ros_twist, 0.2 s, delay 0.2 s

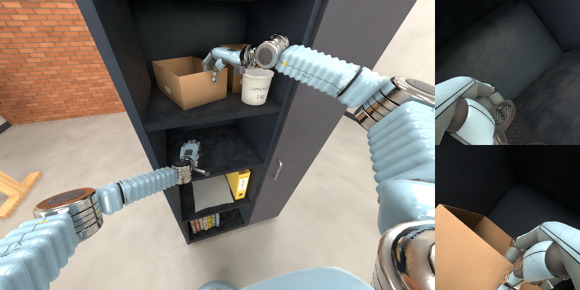R 676 -162 1405, 34 19 -92, 81 44 39, 0, tips 17 77 124, 24 94 126, 6 94 126, -11 92 122, -27 95 105. L 644 -60 1025, 27 -9 -96, -92 26 -29, 80, tips 16 -38 128, 25 -133 128, 6 -137 127, -12 -133 123, -27 -134 107. Camera 94 -23 1579, 72 -20 -66, -27 -96 0

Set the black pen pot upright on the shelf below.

right_twist: {linear: {x: 0.000, y: 0.000, z: 0.000}, angular: {x: 0.00, y: 0.00, z: 0.00}}
right_gripper: {position: 0.000}
right_thumb: {thumb_x: 0.000, thumb_y: 0.000, thumb_z: 0.000}
right_index: {index_x: 0.000, index_y: 0.000, index_z: 0.000}
right_middle: {middle_x: 0.000, middle_y: 0.000, middle_z: 0.000}
right_ring: {ring_x: 0.000, ring_y: 0.000, ring_z: 0.000}
right_little: {little_x: 0.000, little_y: 0.000, little_z: 0.000}
left_twist: {linear: {x: 0.006, y: -0.002, z: 0.000}, angular: {x: -0.01, y: 0.03, z: 0.00}}
left_gripper: {position: 0.102}
left_thumb: {thumb_x: 0.000, thumb_y: 0.055, thumb_z: -0.011}
left_index: {index_x: 0.001, index_y: -0.061, index_z: 0.000}
left_middle: {middle_x: 0.000, middle_y: -0.046, middle_z: -0.001}
left_ring: {ring_x: -0.001, ring_y: -0.071, ring_z: 0.000}
left_little: {little_x: -0.005, little_y: -0.074, little_z: -0.010}
